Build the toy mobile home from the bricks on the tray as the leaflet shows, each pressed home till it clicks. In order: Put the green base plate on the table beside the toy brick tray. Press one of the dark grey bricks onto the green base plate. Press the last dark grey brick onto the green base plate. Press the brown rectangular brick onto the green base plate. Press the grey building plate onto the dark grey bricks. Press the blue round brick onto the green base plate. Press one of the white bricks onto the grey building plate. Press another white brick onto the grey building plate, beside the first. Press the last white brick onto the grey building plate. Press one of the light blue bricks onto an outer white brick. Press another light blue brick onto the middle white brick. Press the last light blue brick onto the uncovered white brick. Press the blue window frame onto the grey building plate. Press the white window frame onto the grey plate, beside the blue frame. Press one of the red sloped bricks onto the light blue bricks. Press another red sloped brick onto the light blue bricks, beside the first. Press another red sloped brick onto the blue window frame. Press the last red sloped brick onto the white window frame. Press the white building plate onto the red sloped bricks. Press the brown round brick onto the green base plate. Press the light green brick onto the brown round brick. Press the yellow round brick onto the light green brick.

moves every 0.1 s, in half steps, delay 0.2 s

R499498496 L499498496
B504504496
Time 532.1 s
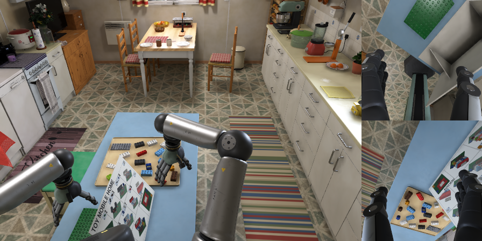C534 R487704450500600501413500450126t500425645i523574647m500574647r477574647e535622392 L391712410500600500587500550126t500576645i523426647m500426647r477426647e375628336

B514512485
B525522471
B533529463
R491500502 L491504502 B535531462
B531527467
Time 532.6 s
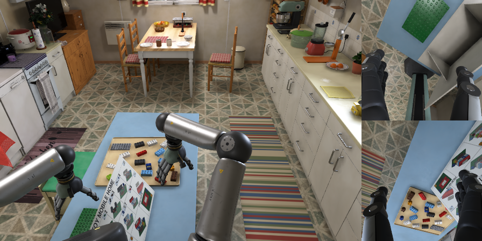C534 R488704451500600501410500455126t500425645i523574647m500574647r477574647e533622391 L390711417500600500590500545126t500576645i523426647m500426647r477426647e370628343

B519517478
hold
hold
hold
hold
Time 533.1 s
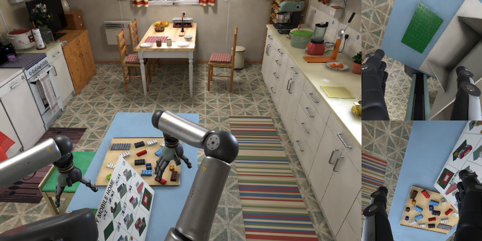C534 R486704455500600500407500463126t500425645i523574647m500574647r477574647e527622389 L385712429501600499593500537126t500576645i523426647m500426647r477426647e360627358

hold
hold
hold
hold
hold
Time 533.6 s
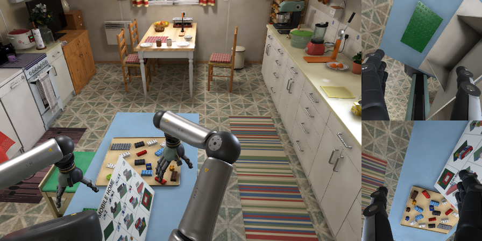C534 R486704455500600500407500463126t500425645i523574647m500574647r477574647e527622390 L386712429500600499593500537126t500576645i523426647m500426647r477426647e361628358

hold
Li500499500r500499500
Li500494497r500494497
Li500484492r500484492
Li500480489r500480489
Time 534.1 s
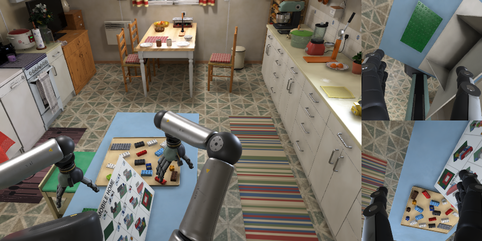C534 R487704454500600501407500463126t500425645i523574647m500574647r477574647e527622390 L387712429500600499593500537126t500576645i523425646m500426647r477425646e361628358

hold
Li500487491r500487491
Li500490492r500490492
hold
hold
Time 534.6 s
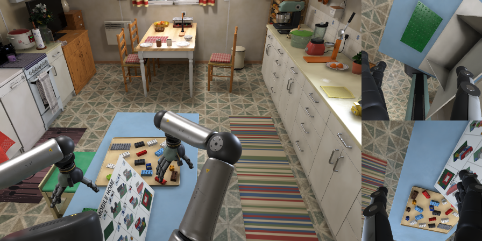C534 R487704454500600501407500463126t500425645i523574647m500574647r477574647e527622390 L387712429500600499593500537126t500576645i523403634m500426647r477403634e361628358

L496518501
L494540505500498500500t500498500m500502500
L489564511500492500500t500495500m500505500
L487582516502484499500t500492500m500508500
L485596517502478499500t500490500m500510500
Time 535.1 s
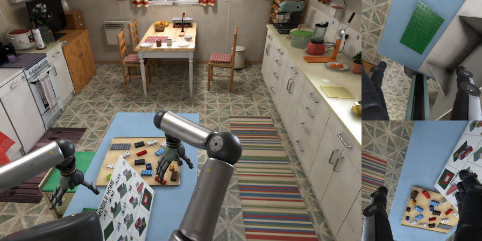C534 R487704454500600501407500463126t500425645i523574647m500574647r477574647e527622390 L386718430500600499592500538126t500575645i523398630m500427647r477398630e360630359

L484602518503478500500t500489500m500511500
L485604517501478502500t500491500m500511500
L488600517503478500500t500493500m500511500
L488592514503480500500t500494500m500511500
L489576511503484500500t500494500m500511500
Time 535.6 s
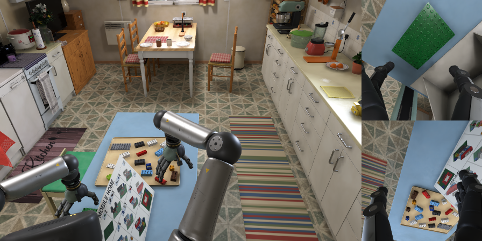C534 R487704454500600501407500463126t500425645i523574647m500574647r477574647e527622390 L382745436500600499583500556101t500561646i523398630m500442647r477398630e357647367

L494554505t500493499m500511500
L497538500500498500500t500493499m500511500
L498518497t500492499m500512500
Lt500492500m500512500
L499498496t500491500m500512500
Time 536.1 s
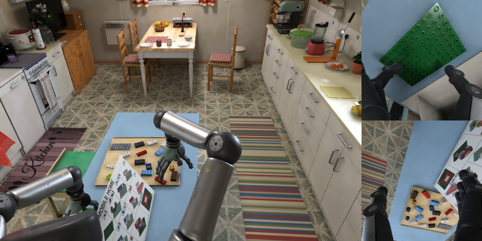C534 R487704454500600501407500463126t500425645i523574647m500574647r477574647e527622390 L380763438500600500577500564077t500552645i523398630m500458647r477398630e358660372

Lt500491500m500512500
Lt500491500m500505500
Lt500491500m500506500
Lt500490500
L498496494t500488500
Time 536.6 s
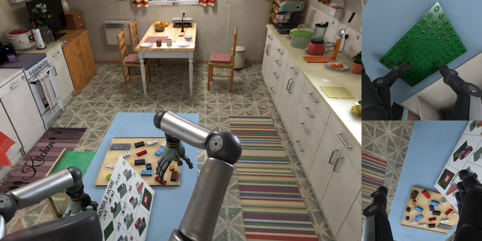C534 R487704454500600501407500463126t500425645i523574647m500574647r477574647e527622390 L380763438500600500577500564051t500541645i523398630m500473647r477398630e358660372

Lt500488500
L498498497t500496499m500507498
Lt500489497i500504504m500519493r500504504
Lt500498500i500499500m500499500r500499500
L499508496t500496500m500501500
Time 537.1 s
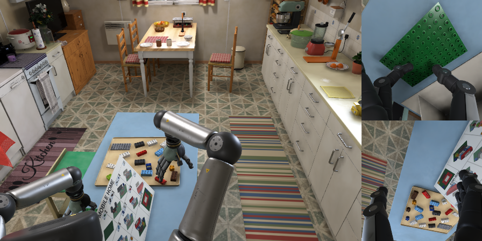C534 R487704454500600501407500463126t500425645i523574647m500574647r477574647e527622390 L380763438500600500577500564033t500529645i523398630m500479646r477398630e357660371

L498526497t500500501m500489503
L496536495
L498536497
L498532497502498499500
L498524497
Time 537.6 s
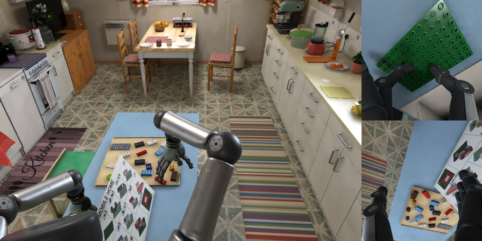C534 R487704454500600501407500463126t500425645i523574647m500574647r477574647e527622390 L379770438500600500577500564031t500525645i523398630m500477646r477398630e357665372

L498514497
hold
hold
Lt500499500m500500501
Lt500495500m500504500
Lt500492500m500507500
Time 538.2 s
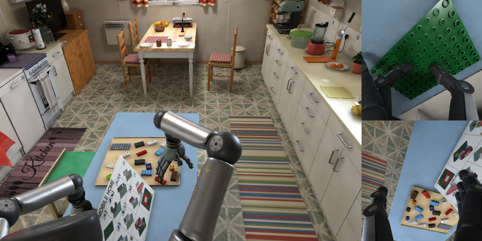C534 R487704454500600501407500463126t500425645i523574647m500574647r477574647e527622390 L379774438500600500577500564031t500525645i523398630m500477646r477398630e357667373

Lt500489500m500510500
Lt500496500m500503500
Lt500497499i500501500m500506498r500501500
Lt500494498i500502502m500511496r500502502
Lt500493498i500504503m500511497r500504503
L500500497t500493498i500503503m500512496r500503503
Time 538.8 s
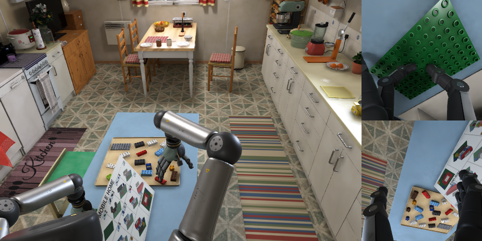C534 R487704454500600501407500463126t500425645i523574647m500574647r477574647e527622390 L379773438500600500577500564017t500518645i523399630m500483646r477399630e357667373

Lt500493498i500504503m500512496r500504503
Lt500492497i500506504m500513495r500506504
L500500497t500491496m500515494
L500490497t500490496i500505503m500516493r500505503
L500478497t500489496i500505503m500517493r500505503
L499462498i500505503m500518492r500505503
L499458496t500488495m500520491
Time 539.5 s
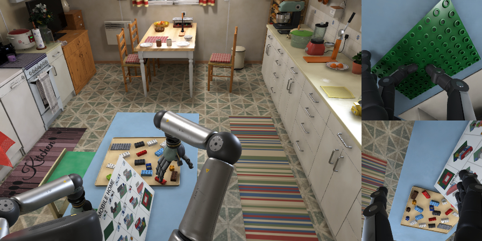C534 R487704454500600501407500463126t500425645i523574647m500574647r477574647e527622390 L379773438500600500577500564014t500516644i523409638m500485646r477409638e357667373

L499470496t500487495i500503502m500521491r500503502
Lt500486494i500502501m500522490r500502501
hold
Lt500484493i500503501m500524488r500503501
L499494496
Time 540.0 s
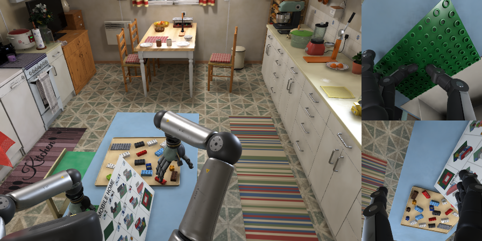C534 R487704454500600501407500463126t500425645i523574647m500574647r477574647e527622390 L379766438500600500577500564014t500517645i523414641m500485646r477414641e356662372

L496478488t500482492i500503502m500526487r500503502
L491458479i500503502m500527486r500503502
L486438470t500481491i500503502m500528485r500503502
L484424464i500504502r500504502
L483418462
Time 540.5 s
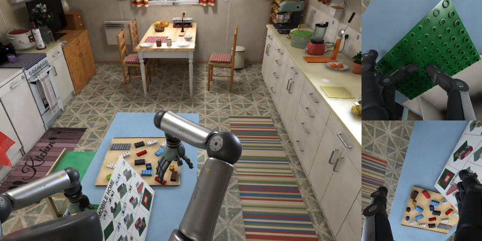C534 R487704455500600500407500463126t500425645i523574647m500574647r477574647e527622390 L378761436500600500577500564014t500517645i523418643m500485646r477418643e354659370

L483418462
L483418462
L486420463
L486434470
L490454477
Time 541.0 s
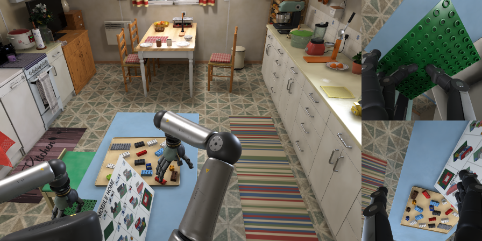C534 R487704454500600500407500463126t500425645i523574647m500574647r477574647e527622390 L374740427500600501577499564014t500517645i523421645m500485646r477421645e344644360

L494476487
hold
hold
hold
hold
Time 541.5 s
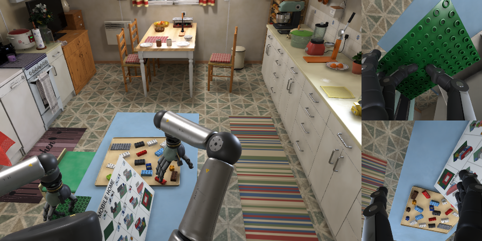C534 R487704454500600501407500463126t500425645i523574647m500574647r477574647e527622390 L372729422500600500577499564014t500517645i523421645m500485646r477421645e342638355

R499490496e494494505 L499490496e510488503
R499478496e494482505 L499478496e510476503
R499464496e494468505 L500466497e505468503
R499454496e492460503 L498456497e504464505
R498446497e490454503 L498444497e507456502
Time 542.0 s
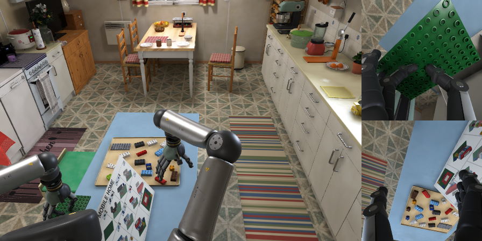C534 R487702454500600500407500463126t500425645i523574647m500574647r477574647e527620390 L372727422500600500577500564014t500517645i523421645m500485646r477421645e342635355

R498452497e491458505 L499450496e505460503
R499456498e494460505 L500458497e504462505
R500460497e495462507 L499462498e505464506
R500460497e494462505 L499460498e504464505
R499458496e494462505 L499458496e504464505
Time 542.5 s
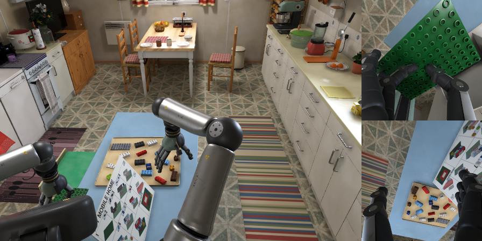C534 R487689454500600501407500463126t500425645i523574647m500574647r477574647e527608389 L372715422500600500577500564014t500517645i523421645m500485646r477421645e342623355

R499458496e494462505 L499458496e504464505
R499458496e494462505 L499458496e504462505
R498458497e494460505 L499458496e504462505
R498458497e494460505 L498458497e505464506
R499458496e494460505 L499458498e505462506
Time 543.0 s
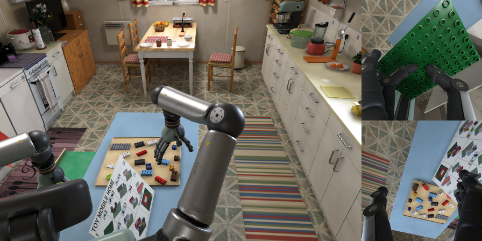C534 R487677454500600501407500463126t500425645i523574647m500574647r477574647e527595389 L372702422500600500577500564014t500517645i523421645m500485646r477421645e342610355

R499464496e495464507 L500464497e505466506
R500476497e497472510 L499476496e503474508
R499488496 L499488496
R498496497
hold
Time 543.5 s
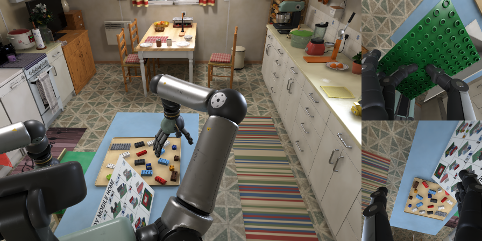C534 R487669454500600501407500463126t500425645i523574647m500574647r477574647e527587390 L372694422500600500577500564014t500517645i523421645m500485646r477421645e342602355

hold
hold
L499498496
B498496501
B494489502
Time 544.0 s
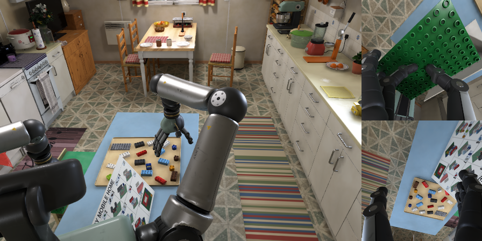C534 R487669455500600501407500463126t500425645i523574647m500574647r477574647e527587390 L372694422500600500577500564014t500517645i523421645m500485646r477421645e342601355

B490481504
B486473505
B482466506
B479459507
B476454508
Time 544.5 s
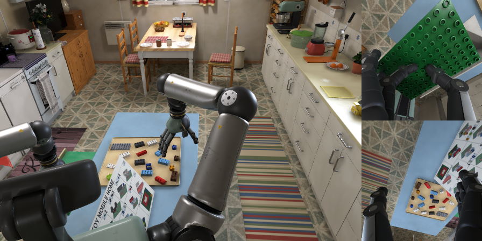C534 R495668454501600501408501462126t500425645i523574647m500574647r477574647e535587390 L381694420501600500576499565014t500517645i523421645m500485646r477421645e350601353

B473448509
B471445510
B470442510
B469440510
B469439511
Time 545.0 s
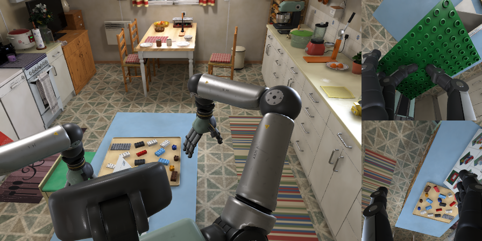C534 R521669452500600501409500459126t500425645i523574647m500574647r477574647e561587390 L408694415500600500574499568014t500517645i523421645m500485646r477421645e378601347

B468439511
B468439511
B470442510
B472445510
B474449509
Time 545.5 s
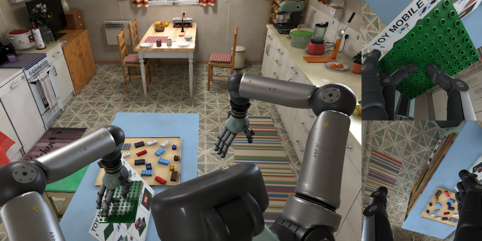C534 R555669452500600501411500455126t500425645i523574647m500574647r477574647e601587391 L444694409500600500570500571014t500517645i523421645m500485646r477421645e420601340

B476455508
B479461507
B483467506
B487474505
B490481503
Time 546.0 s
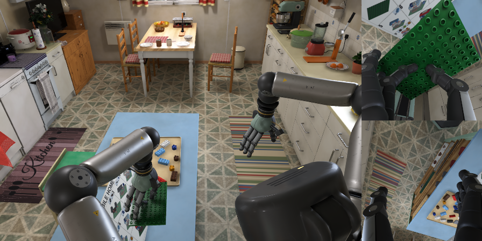C534 R576669453500600501412500452126t500425645i523574647m500574647r477574647e621587393 L466694407500600500568500573014t500517645i523421645m500485646r477421645e441602337

B494490502
B499496501
B505493503
B511484507
B518475512
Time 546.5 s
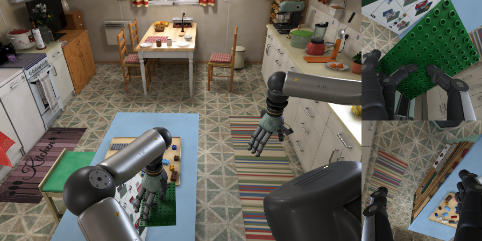C534 R582668453500600501413500451126t500425645i523574647m500574647r477574647e629586394 L472694406500600500568500574014t500517645i523421645m500485646r477421645e450602336

B523466516
B528459519
B531454521
B535450523
L497496492500500500500 B537447525
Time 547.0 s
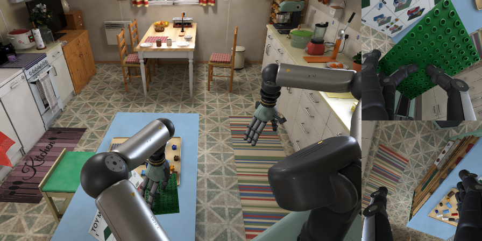C534 R582669473500600500415500447126t500425645i523574647m500574647r477574647e632587414 L475694420500600500564500577014t500517645i523421645m500485646r477421645e457602347

B538446526
B537447525
B535450523
B533453521
L498496491 B529458520
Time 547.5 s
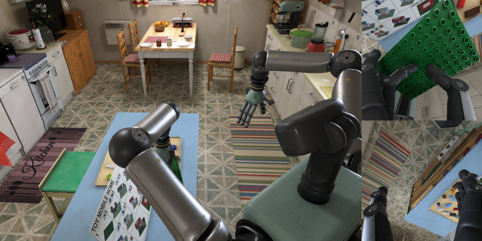C534 R579669507500600500421500439126t500425645i523574647m500574647r477574647e635587452 L478694444500600500556500583014t500517645i523421645m500485646r477421645e466601369

B523466516
B518474513
B512482509
B506491504
hold
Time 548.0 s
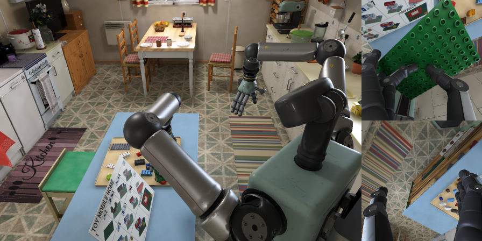C534 R576669529500600500425500434126t500425645i523574647m500574647r477574647e635586479 L478694460500600500551500586014t500517645i523421645m500485646r477421645e472601385

hold
hold
hold
hold
L500520500500504500500
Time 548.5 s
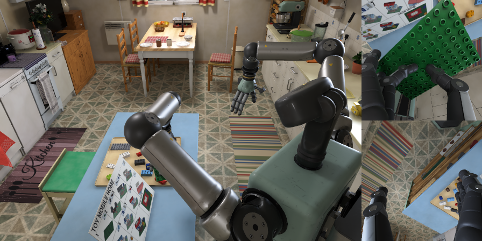C534 R575668529500600501425500434126t500425645i523574647m500574647r477574647e635586482 L478694460500600500550500586014t500517645i523421645m500485646r477421645e473601387

L500542497500508500500
L501566494500512500500
L502582496502514499500
L502592496500516500500
L502590499501516502500
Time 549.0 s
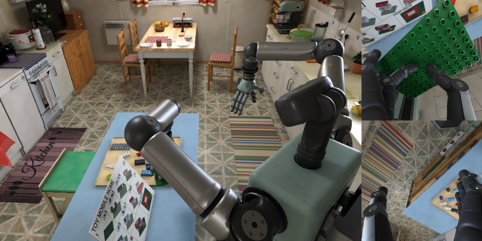C534 R576669530500600501425500434126t500425645i523574647m500574647r477574647e635587483 L479705460500600500556500583014t500517645i523421645m500485646r477421645e472606389

L503590500503516500500
L504590499502516499500
L503590498500516500500
L502586499501514502500
L502588496501514502500e499572518
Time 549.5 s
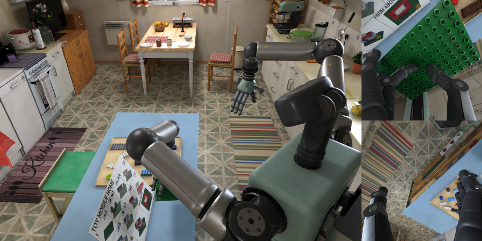C534 R575669530500600501425500434126t500425645i523574647m500574647r477574647e635587483 L479731461501600500568500573014t500517645i523421645m500485646r477421645e470620395

L503582498502514499500e504568518
L500576497502508499500e507564515
L502568499e500568510
L503562498e506560508
L502556496e510548513
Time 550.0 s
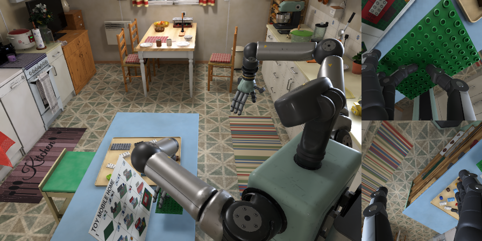C534 R575668530500600501425500434126t500425645i523574647m500574647r477574647e635587482 L480754461501600500576500565014t500517645i523421645m500485646r477421645e470637400

L500548497
L502540499
L500534497
L500528497
L500520497
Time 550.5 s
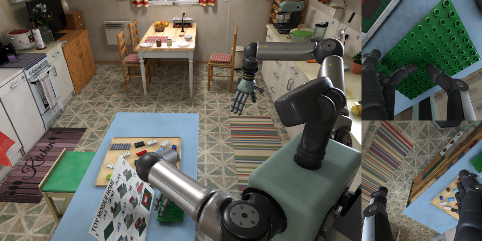C534 R575669530500600501425500434126t500425645i523574647m500574647r477574647e635587482 L480769461501600500576499565014t500517645i523421645m500485646r477421645e472649402

L499512498
L500504497
hold
hold
hold
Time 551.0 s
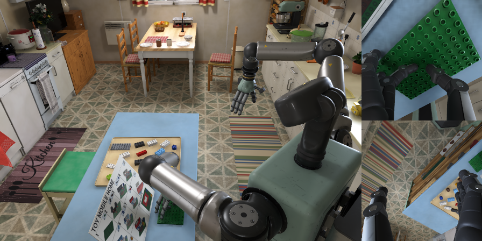C534 R575669530500600501425500434126t500425645i523574647m500574647r477574647e635587483 L480773461500600500576500565014t500517645i523421645m500485646r477421645e474653403

L500500497i500501500r500501500
Lt500487494i500495497m500521490r500495497
Lt500497498i500485491m500506497r500485491
Lt500505500i500483490m500495500r500483490
Lt500506501i500485491m500493501r500485491
Lt500507501i500490493m500492501r500490493
Lt500507501i500492493m500496501r500492493
Li500494495r500494495
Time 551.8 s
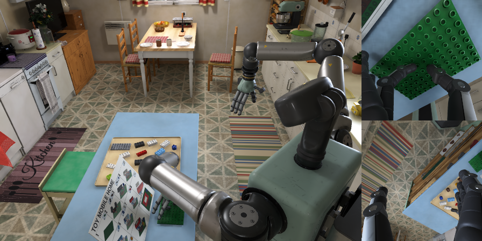C534 R575669530500600501425500434126t500425645i523574647m500574647r477574647e635587483 L480773461500600500576500565020t500519644i523404635m500481646r477404635e474653403

L499496496t500502500
L499480496t500499500
L499460498t500501500m500498500
L500438497t500504500m500494500
L502422496t500508500m500491500
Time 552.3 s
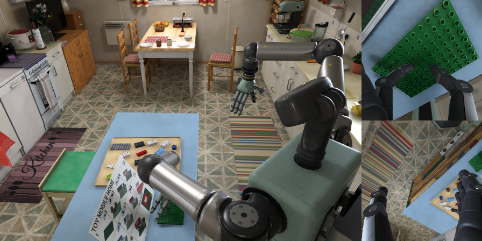C534 R575669530500600501425500434126t500425645i523574647m500574647r477574647e635587483 L480771461500600500576499565028t500524645i523397629m500479647r477397629e473652402

L499416496t500511500m500489500
L499418496t500512500m500488500
L500430497t500510500
L500444497
L500468497
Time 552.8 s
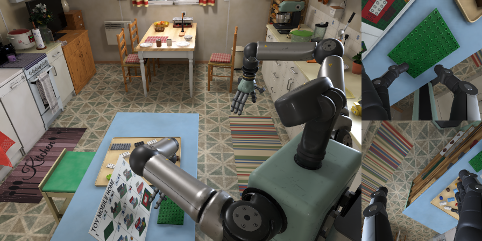C534 R575669530500600501425500434126t500425645i523574647m500574647r477574647e635587483 L480750461500600501576499565051t500534645i523397629m500466647r477397629e469639398

hold
hold
hold
hold
B502498500
B505495500
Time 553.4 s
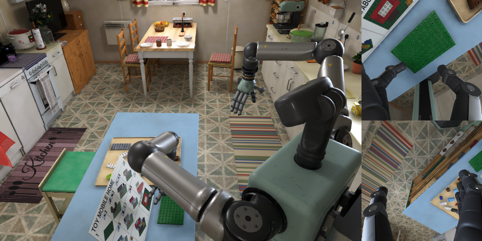C534 R575669530500600501425500434126t500425645i523574647m500574647r477574647e635587483 L480745461500600500576499565059t500539645i523397629m500463647r477397629e468634397

B509491500
B514488500
B518484500
R500500500 B521480499
B525476499
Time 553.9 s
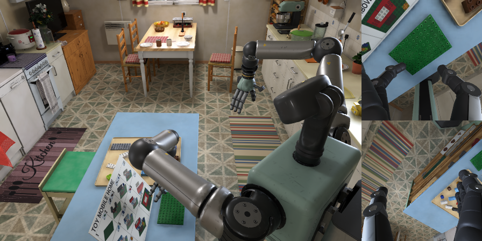C534 R575668536500600501425500434126t500425645i523574647m500574647r477574647e635587491 L480745467501600500576499565059t500539645i523397629m500463647r477397629e469634405

B528474500
B532471500
B534468499
B537465499
B540463500
